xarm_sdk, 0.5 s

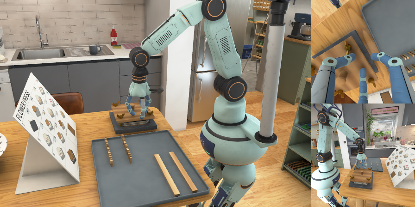R 407 -15 1037, -1 0 -100, 85 52 -1, 42, tips 0 -28 146, 26 15 147, -26 15 147. Base. Camera 654 996 1545, -28 -87 -40, -96 29 2
arm.set_servo_cartesian([406.6, -14.8, 1036.7, -179.6, -0.5, 121.2])
arm.set_gripper_position(254)
arm.move_thumb(0.0, -28.1, 146.2)
arm.move_index(25.9, 15.1, 146.9)
arm.move_middle(-25.5, 14.9, 146.9)
base.move(0.0, 0.0, 0.0)

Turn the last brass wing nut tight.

arm.set_servo_cartesian([389.2, -32.5, 1036.6, -179.7, -0.3, 121.4])
arm.set_gripper_position(257)
arm.move_thumb(0.0, -28.8, 146.3)
arm.move_index(26.2, 15.1, 147.0)
arm.move_middle(-25.8, 15.0, 146.9)
base.move(0.1, -0.1, 0.0)
